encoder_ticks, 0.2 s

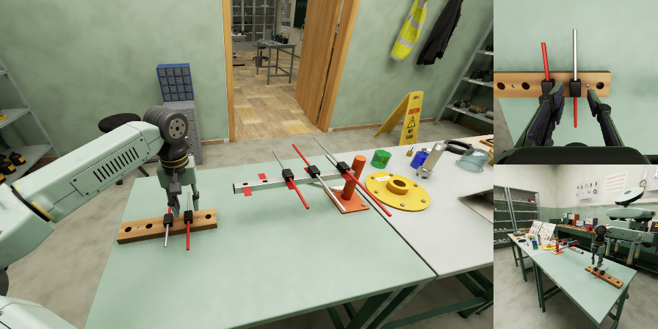R joints -69 102 77 109 75 98 134, 671 98 861, 0 0 -100, 6 -100 0, 40. Torso joints 550. Base. Camera 243 -12 1295, 80 -11 -58, -14 -99 0
1268,3204,2929,3286,2898,3161,3573,40,550,0,0,2048

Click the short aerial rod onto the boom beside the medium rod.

1267,3189,2949,3290,2911,3149,3570,40,550,0,0,2048
